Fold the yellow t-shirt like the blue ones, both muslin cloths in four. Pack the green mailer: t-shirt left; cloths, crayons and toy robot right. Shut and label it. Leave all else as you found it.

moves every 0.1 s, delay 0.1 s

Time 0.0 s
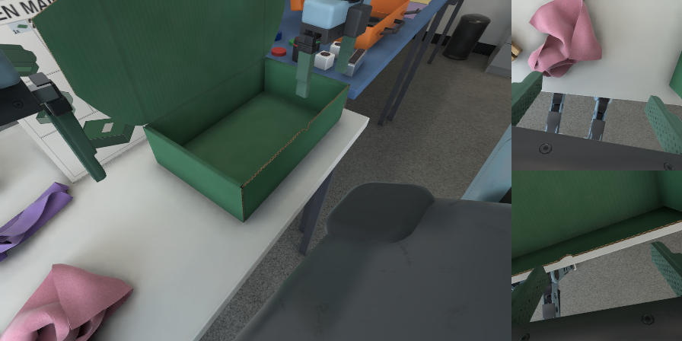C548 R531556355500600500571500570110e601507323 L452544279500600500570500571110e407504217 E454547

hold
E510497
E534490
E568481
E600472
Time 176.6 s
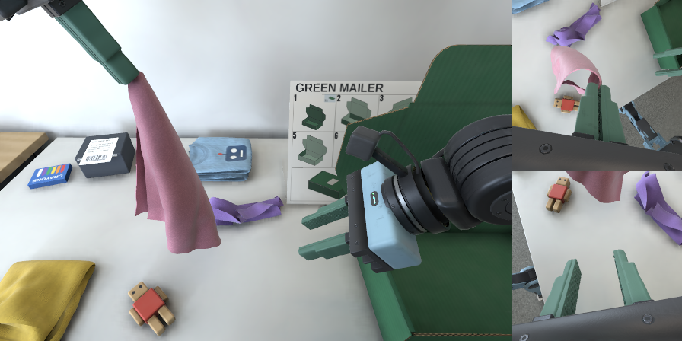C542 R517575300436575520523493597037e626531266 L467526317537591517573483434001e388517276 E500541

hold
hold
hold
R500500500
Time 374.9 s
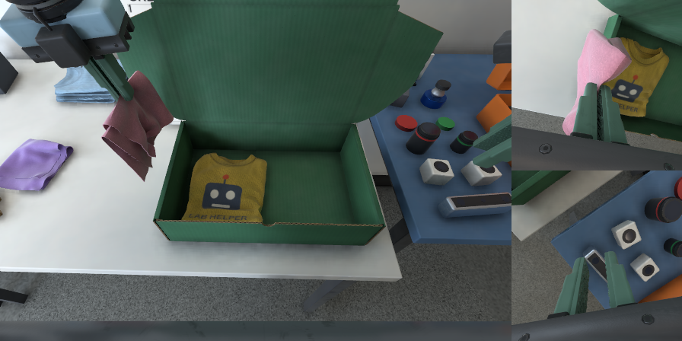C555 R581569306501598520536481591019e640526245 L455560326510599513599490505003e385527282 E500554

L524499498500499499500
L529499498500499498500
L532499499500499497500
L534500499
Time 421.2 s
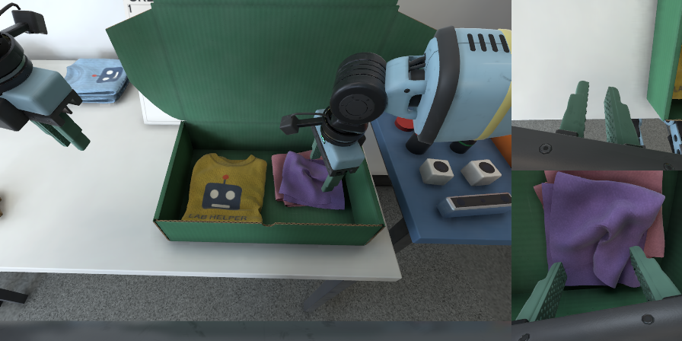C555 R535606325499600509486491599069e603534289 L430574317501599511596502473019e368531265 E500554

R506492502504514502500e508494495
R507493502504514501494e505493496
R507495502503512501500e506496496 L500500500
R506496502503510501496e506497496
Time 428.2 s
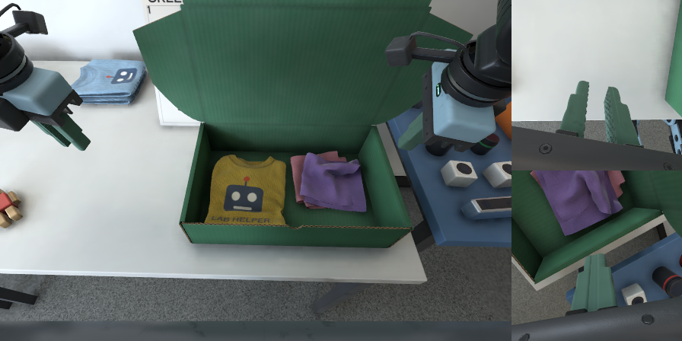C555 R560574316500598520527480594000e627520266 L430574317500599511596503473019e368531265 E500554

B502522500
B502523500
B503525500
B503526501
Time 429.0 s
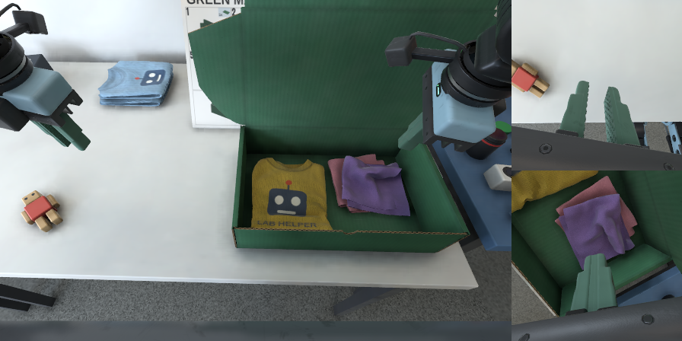C555 R560574316501598520527480594000e628520266 L430574317501599511596502473019e370531265 E500554

B503532500
B504533500
B504534500
B504536500
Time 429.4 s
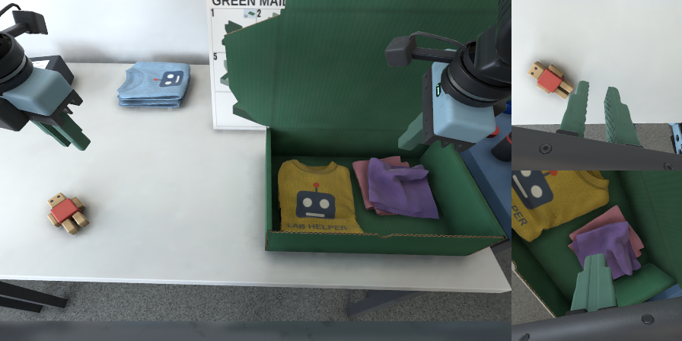C555 R560574316501598520527480594000e629520265 L430574317501599511596503473019e370531265 E500554

B504537500
B504537501
B503537501
B504538500
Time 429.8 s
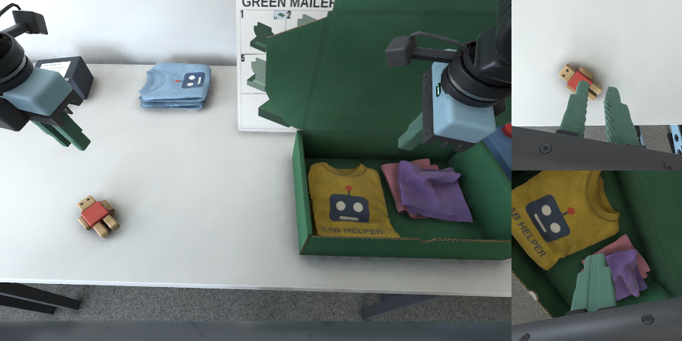C555 R560574316501598520527480594000e627520265 L430575317501599511596502473019e368531265 E500554

B504539500
B504540500
B504540500
L500500500 B504540500
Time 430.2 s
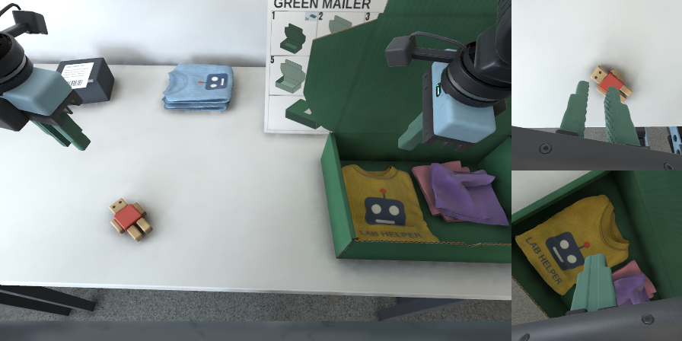C555 R560574316501598520527480594000e627520266 L430575317501599511596502473019e368531265 E500554

B504540500
B504541500
B505541501
B505541501
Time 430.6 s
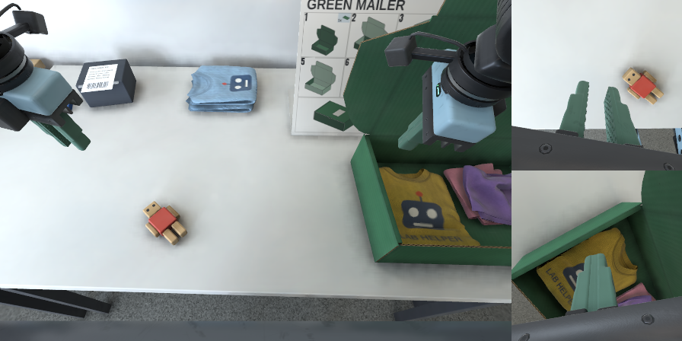C555 R560574316501598520527480594000e629520265 L430574317501599511596502473019e370531265 E500554

B504541500
B504541500
B504541500
B504540500
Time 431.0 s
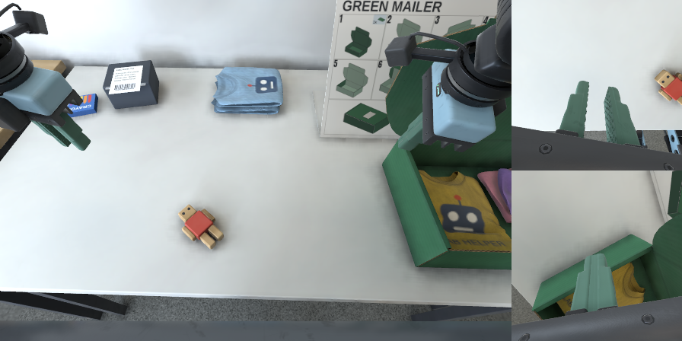C555 R560574316501598520527480594000e629520265 L430574317501599511596502473019e370531265 E500554

B504540500
B504539500
B504539500
B504539501
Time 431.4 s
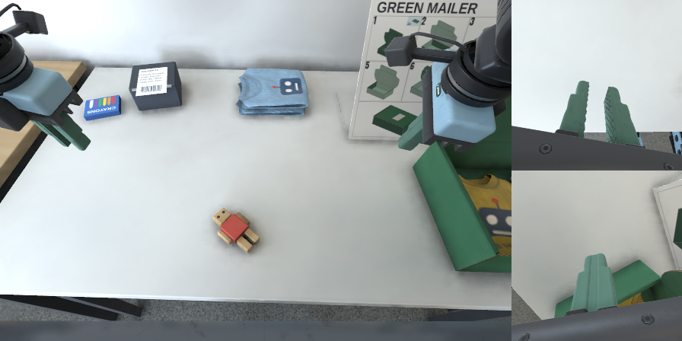C555 R560574316501598520527480594000e627520266 L430574317501599511596502473019e368531265 E500554

B504538501
B504537500
B504536500
B504535500
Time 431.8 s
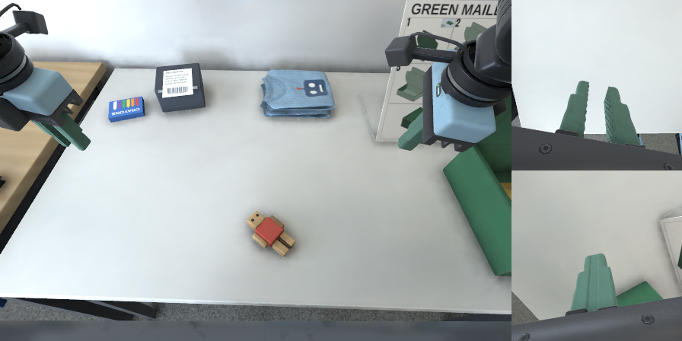C555 R560574316501598520527480594000e629520265 L430575317501599511596502473019e370531264 E500554

B504535500
B503534500
B503533500
B503531500
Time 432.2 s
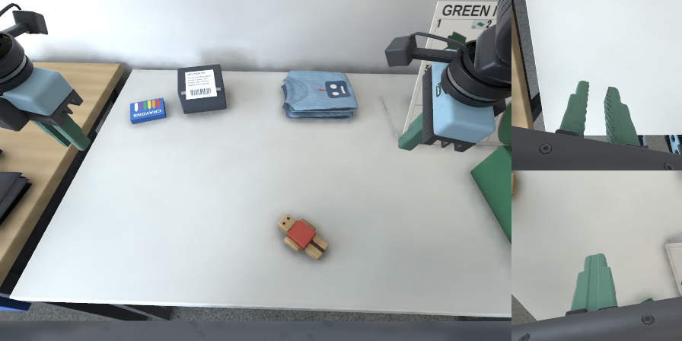C555 R560574316501598520527480594000e629520265 L430575317501599511596502473019e370531265 E500554

B503530500
B503529501
B503528501
B503526500
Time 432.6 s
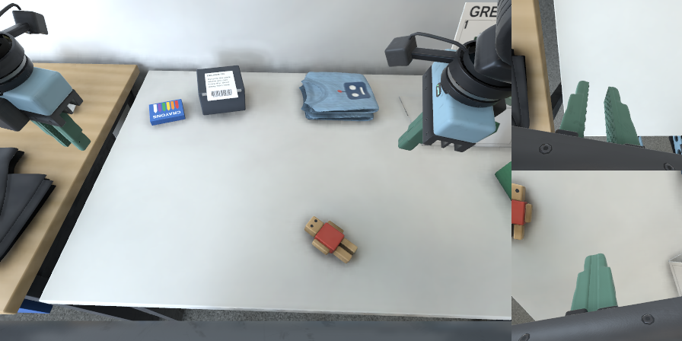C555 R560574316501598520527480594000e627520266 L430575317501599511596502473019e368531265 E500554

B503525500
B503524500
B502522500
B502521500
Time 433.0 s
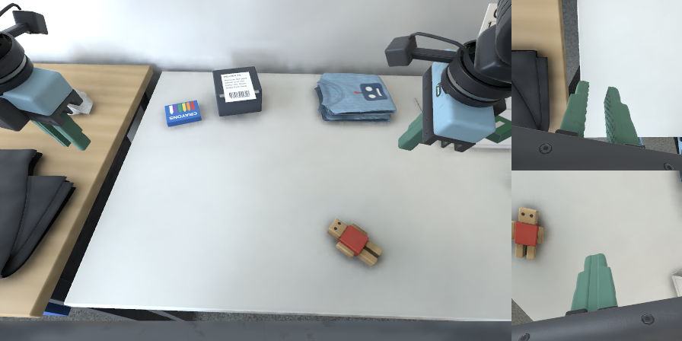C555 R560574316501598520527480594000e628520265 L430575317501599511596502473019e369531265 E500554

B502519500
B502517500
B502516500
B501514500
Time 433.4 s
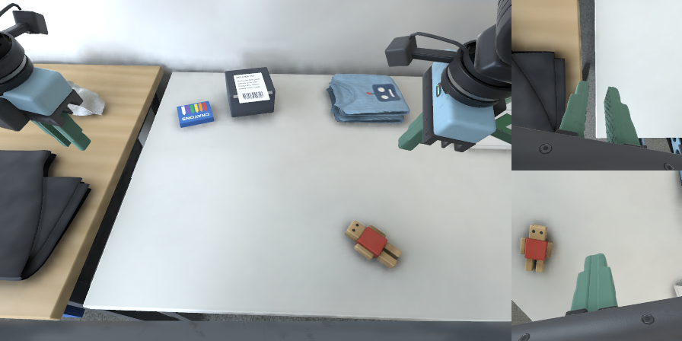C555 R560574316501598520527480594000e627520266 L430575317501599511596502473019e368531265 E500554

B501512500
B501511500
B501509500
B501507500
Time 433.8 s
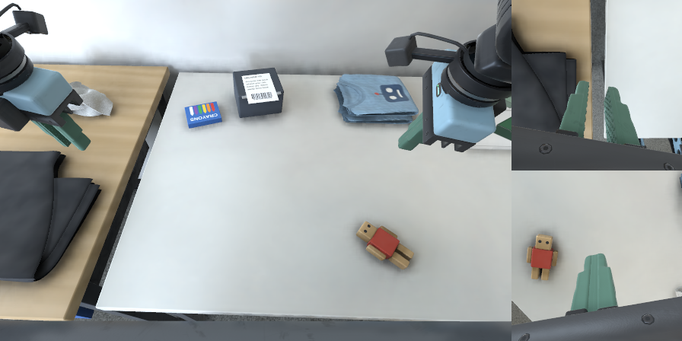C555 R560574316501598520527480594000e627520266 L430574317501599511596502473019e369531265 E500554

B501506500
B500504500
hold
hold
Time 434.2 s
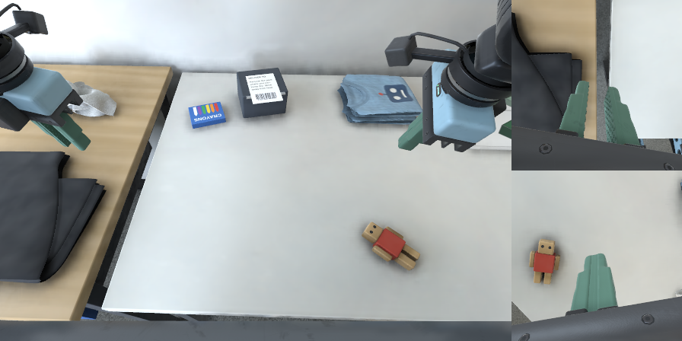C555 R560574316501598520527480594000e627520266 L430575317501599511596502473019e368531265 E500554

hold
hold
hold
hold
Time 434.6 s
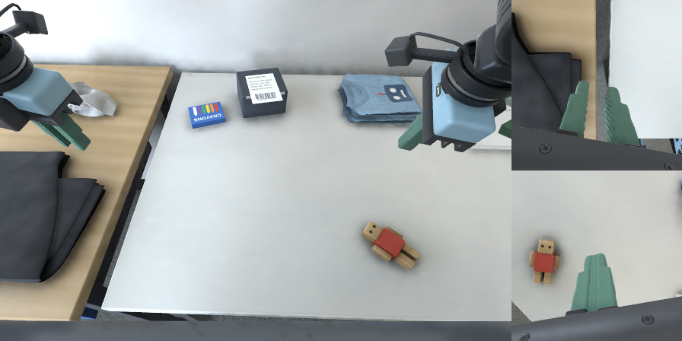C555 R560574316501598520527480594000e627520266 L430575317501599511596502473019e368531265 E500554

hold
R500501497500501500510 L504500506500499500504
R501502495499502500500 L508500512501497500510
R501503493498503501500 L512501517501496500500
R501505490498504501508 L514502521502496499509
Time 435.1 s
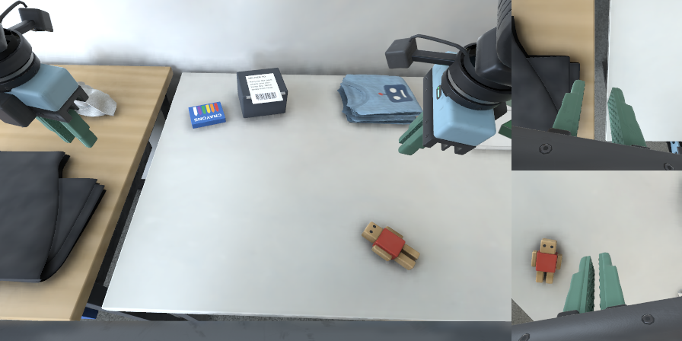C555 R560575315501598520528481594010e627521265 L432575320500599512597503475029e370531267 E500554

R501506488498504501500 L517504526502495499500
R502508487497504500509 L519505529502493499509
R502509487497505501500 L520507530502493499500
R501510487497506501509 L520508530503493499509e521500520
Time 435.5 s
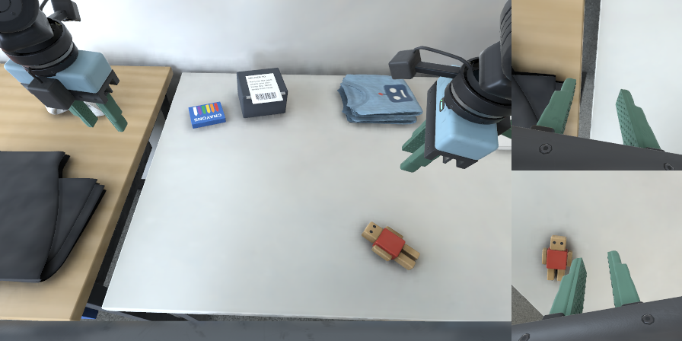C555 R561577310501599517534484593027e629522264 L439576330501599514599502483047e377532276 E500554

R501510487497506501500 L519509529503493499500e522499519
R501511487497505501509 L519509529503493500509
R502512488497505501500 L519510528503493499500
R502513488497505501508 L518512528503493499509
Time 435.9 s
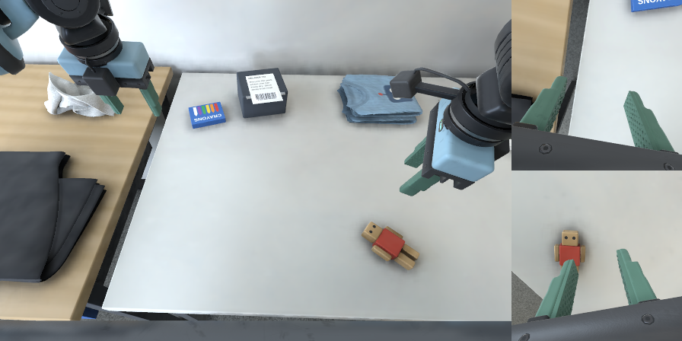C555 R561582304500599512542489590045e630524263 L448580343500598517600501494065e388532285 E500554

R501512488498506501500 L517512528503493499500
R501513488497506501507 L517513527502493500508
R502514488497506500500 L516514526502493500500
R502516489497506500507 L515516526502493500509
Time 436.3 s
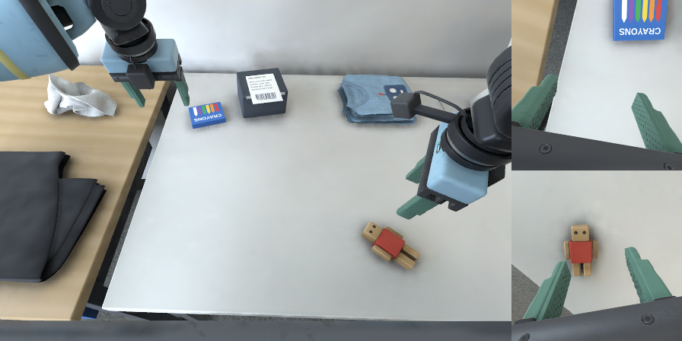C555 R562588299500600508550493587060e632527261 L455585355499598520600500505082e399535292 E500554

R501517489497506500500 L515519525502493500500
R501518490497506500507e501505499 L515521525502493500508e528507510
R501519490498506501500e502504498 L514523524502493501500
R501519490498506501505 L513523523502493501506
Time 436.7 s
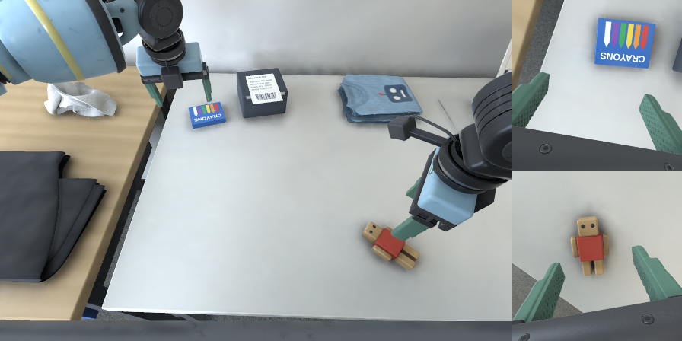C555 R562595294501600504557496582074e632529261 L462593366497597522599500515099e411539297 E500554

R501518492498505500500 L512521520502494500500
R501516493498504500503 L510519517502495500503
R501512495498503500500 L507516513502496500500
R501509496499503500500 L505512509501497500500
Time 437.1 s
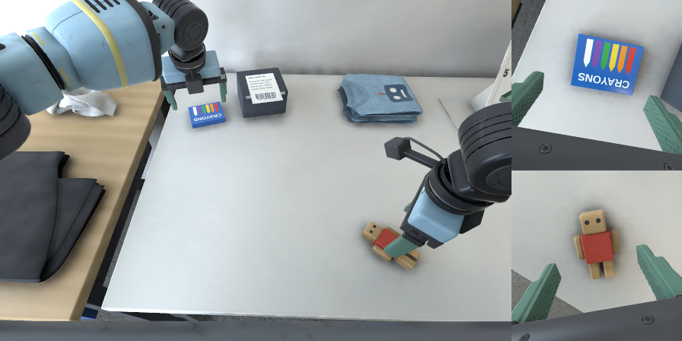C555 R563603290500600501564499577082e633533261 L468603375493597524597500525108e426544300 E500554

R500505498 L503506505
R500502499
hold
hold
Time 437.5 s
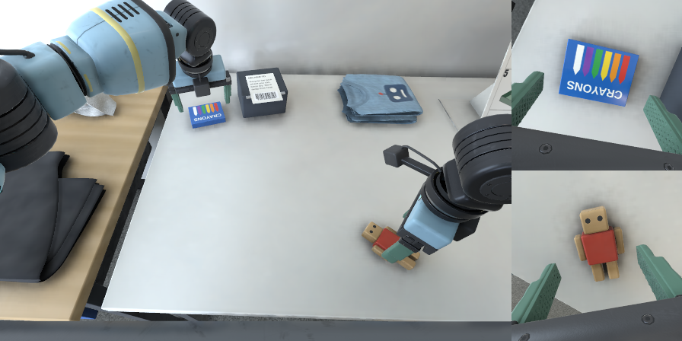C555 R563605290500600500566499575082e633533261 L469605377493597525596500527108e429545300 E500554

R500503501 L500503501
R501507502499500501500 L500506503
R502510502 L500509504501500500500
R502512502 L499511505
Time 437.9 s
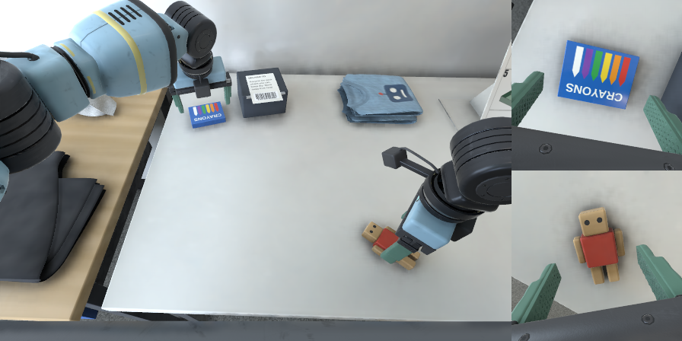C555 R563607290500600500566501575082e633534261 L469607378493597525596500527108e430546300 E500554

R501514501 L499514505
R500515501 L499514504
R500514500 L500514504
R500513500 L499513503
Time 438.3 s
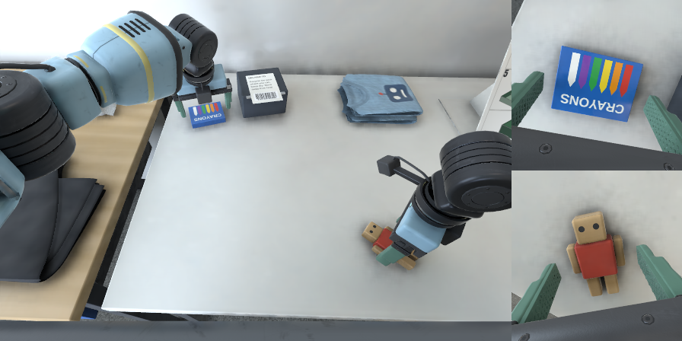C555 R564614290500600499566501575082e633537261 L469613380493596525596500527108e432549300 E500554

R500511500 L499511502
R500508500 L500508501
hold
L500501500
